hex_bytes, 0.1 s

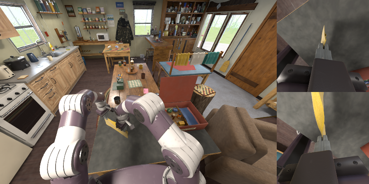R -105 652 354, -1 100 0, 51 1 86, 3. L -264 648 456, 0 100 -1, 51 1 86, 3. Base. Camera 894, 0 63 77, 100 0 0

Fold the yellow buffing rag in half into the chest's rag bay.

7FF8087F580280381DFA37FF8187F38067FF81DF35800800800
